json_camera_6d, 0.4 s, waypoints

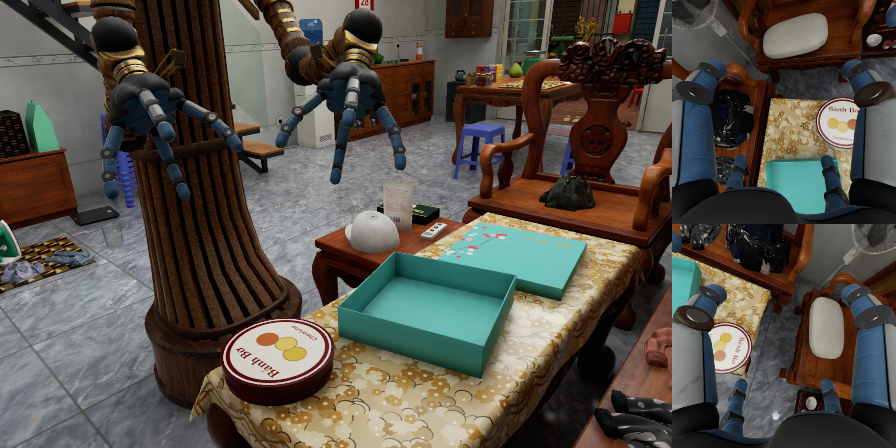R -275 -101 824, 48 85 -23, -86 40 -32, 195, tips 0 -110 179, 109 0 179, 0 109 179, -109 0 179. L 10 -134 880, -15 93 -34, -98 -18 -4, 195, tips 0 110 179, 110 0 179, 0 -110 179, -110 0 179. Camera 714, -4 -93 -37
{"right": {"position": [-0.275, -0.101, 0.824], "rotation": [0.178, -0.348, -0.920, -0.862, 0.397, -0.316], "gripper": 0.195, "thumb": [0.000, -0.110, 0.179], "index": [0.109, 0.000, 0.179], "middle": [0.000, 0.109, 0.179], "ring": [-0.109, 0.000, 0.179]}, "left": {"position": [0.010, -0.134, 0.880], "rotation": [0.096, -0.333, -0.938, -0.983, -0.178, -0.038], "gripper": 0.195, "thumb": [0.000, 0.110, 0.179], "index": [0.110, 0.000, 0.179], "middle": [0.000, -0.110, 0.179], "ring": [-0.110, 0.000, 0.179]}}

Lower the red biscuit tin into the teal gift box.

{"right": {"position": [-0.272, -0.009, 0.861], "rotation": [0.177, -0.349, -0.920, -0.862, 0.397, -0.316], "gripper": 0.195, "thumb": [0.000, -0.110, 0.179], "index": [0.109, 0.000, 0.179], "middle": [0.000, 0.109, 0.179], "ring": [-0.109, 0.000, 0.179]}, "left": {"position": [0.014, -0.042, 0.916], "rotation": [0.096, -0.333, -0.938, -0.983, -0.178, -0.038], "gripper": 0.195, "thumb": [0.000, 0.110, 0.179], "index": [0.110, 0.000, 0.179], "middle": [0.000, -0.110, 0.179], "ring": [-0.110, 0.000, 0.179]}}
